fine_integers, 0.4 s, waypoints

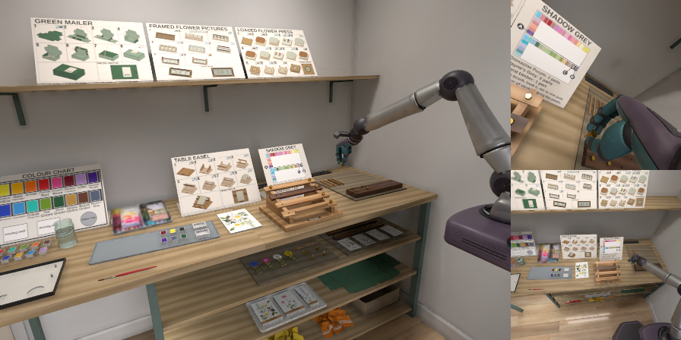R 714 82 219, 13 -3 -99, 97 -19 13, 6, tips 15 32 124, 23 52 125, 6 54 125, -10 42 57, -22 42 52. Base. Camera -350 997 580, 88 -38 -27, -40 -91 -4
71352,8161,21941,23451,19213,1198,647,1510,3170,12394,2342,5220,12503,606,5413,12471,-958,4238,5654,-2187,4163,5163,0,0,0

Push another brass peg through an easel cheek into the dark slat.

70754,24577,21845,22109,19883,2088,0,1536,3781,12250,2259,4903,12388,585,5048,12290,-965,4256,5638,-2160,4169,5173,17,-2,0
